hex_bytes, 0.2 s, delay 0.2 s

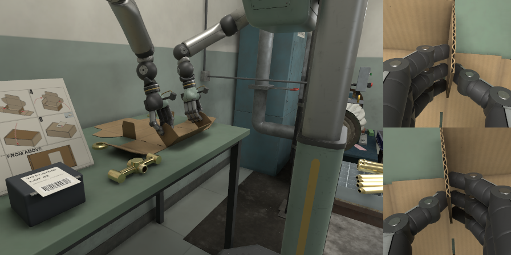R 33 271 1095, 26 95 -17, -54 0 -84, 0, tips 0 -6 144, 23 8 145, 0 9 146, -23 9 147. L -103 269 877, 27 95 -17, -54 0 -84, 0, tips 0 10 144, 23 -5 146, 0 -5 146, -23 -5 147. Base. Camera 336, 1 28 96, 100 -2 0

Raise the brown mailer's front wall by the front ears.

7977F582480678B7E7FFF8008008008008008008008008008008008007937FD82B80C7967FBFFF800800800800800800800800800800800800804800800
